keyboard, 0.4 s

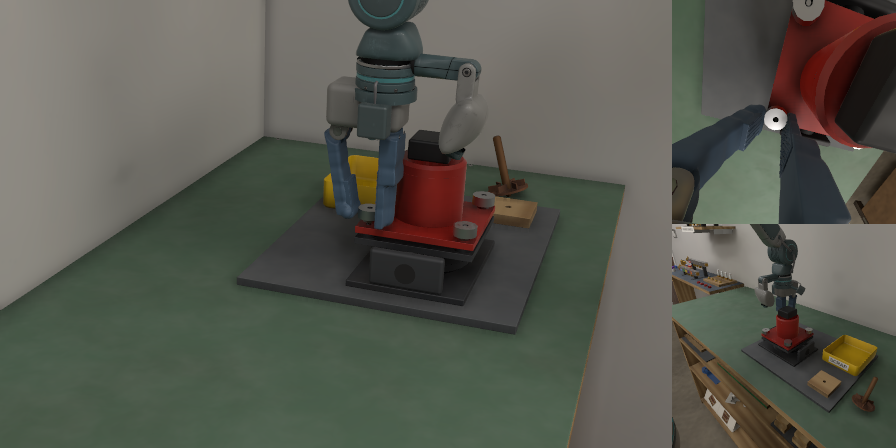R 63 398 1069, 0 100 0, 94 0 -33, 24. Camera 488, 1 36 93, 100 -4 0

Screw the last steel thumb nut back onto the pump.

> a11 s2 e43 x24
